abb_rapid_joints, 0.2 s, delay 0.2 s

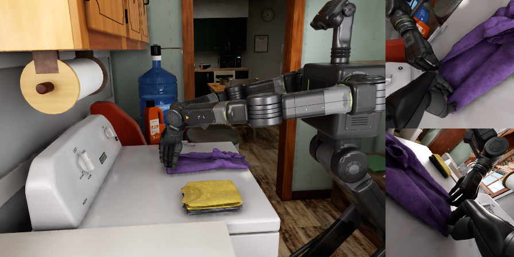R joints 77 23 -85 42 135 -57 -94, 638 -106 919, 24 25 -94, 2 97 26, 0, tips 15 40 125, 21 51 126, 6 49 126, -13 47 122, -28 49 109. L joints 86 6 -96 42 103 -59 -53, 624 16 924, 14 24 -96, -14 96 22, 23, tips 15 -28 125, 21 -66 126, 4 -66 125, -12 -66 122, -27 -69 109. Torso joints 330. Base. Camera 593 1048 1353, -4 -96 -26, -100 5 -2
T_ROB_R: MoveAbsJ [76.7,23.3,-85.1,42.3,134.6,-56.8,-93.6], vmax, fine, tool0;
T_ROB_R: g_MoveTo 0.0;
T_ROB_R: Set_thumb [15.0,39.8,124.6];
T_ROB_R: Set_index [21.2,50.6,125.7];
T_ROB_R: Set_middle [5.5,48.7,126.2];
T_ROB_R: Set_ring [-12.7,47.2,122.0];
T_ROB_R: Set_little [-27.8,48.9,109.4];
T_ROB_L: MoveAbsJ [85.8,5.6,-95.5,42.3,103.5,-59.0,-53.3], vmax, fine, tool0;
T_ROB_L: g_MoveTo 23.5;
T_ROB_L: Set_thumb [14.8,-27.6,124.7];
T_ROB_L: Set_index [20.6,-66.0,125.6];
T_ROB_L: Set_middle [4.1,-66.0,125.4];
T_ROB_L: Set_ring [-12.4,-66.3,121.6];
T_ROB_L: Set_little [-27.5,-68.5,109.2];
Set_torso [330.5];
Set_base [0.0,0.0,0.0];

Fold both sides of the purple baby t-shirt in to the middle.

T_ROB_R: MoveAbsJ [76.5,23.0,-85.1,41.8,134.7,-56.9,-93.9], vmax, fine, tool0;
T_ROB_R: Set_thumb [20.1,76.6,104.1];
T_ROB_R: Set_index [18.3,28.6,114.4];
T_ROB_R: Set_middle [4.9,36.8,119.8];
T_ROB_R: Set_ring [-12.6,48.0,122.0];
T_ROB_R: Set_little [-27.7,48.8,109.4];
T_ROB_L: MoveAbsJ [85.7,5.5,-95.5,42.2,103.5,-59.0,-53.4], vmax, fine, tool0;
T_ROB_L: g_MoveTo 7.6;
T_ROB_L: Set_thumb [14.8,-36.3,124.8];
T_ROB_L: Set_index [20.6,-57.1,125.8];
T_ROB_L: Set_middle [4.1,-58.0,125.5];
T_ROB_L: Set_ring [-12.4,-58.8,121.7];
T_ROB_L: Set_little [-27.6,-60.9,109.2];
